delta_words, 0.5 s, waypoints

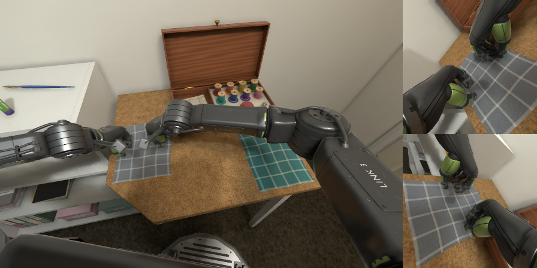R -139 499 350, 1 100 -1, -76 1 65, 10, tips 15 41 125, 21 69 125, 4 64 125, -13 59 122, -28 57 110. L -258 499 321, -1 100 0, -15 0 -99, 22, tips 15 -34 125, 21 -72 125, 4 -69 125, -13 -55 122, -29 -55 110. Base. Head 9 52. Camera 514, 0 79 62, 100 0 0

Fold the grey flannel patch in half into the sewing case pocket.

R right 1 up 3 tipaway 0 open 35t500475499i500508500m500514500r500518500l501522499 L left 1 up 3 away 1 tipaway 0 open 23t500517500i500495500m500492500r501477499l501476499 B500500500
